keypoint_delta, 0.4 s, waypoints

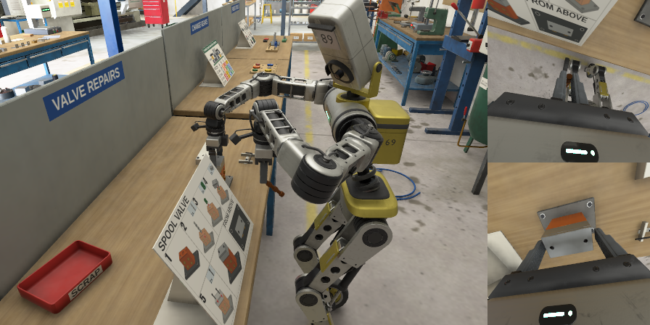R -108 626 1141, 0 100 0, 16 0 99, 94. L 55 525 860, 0 100 0, 10 0 100, 11. Base. Camera 742, 0 48 88, 100 1 0

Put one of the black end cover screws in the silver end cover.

R497448512505499540494499461 L500500500499499489501499511 B500500500
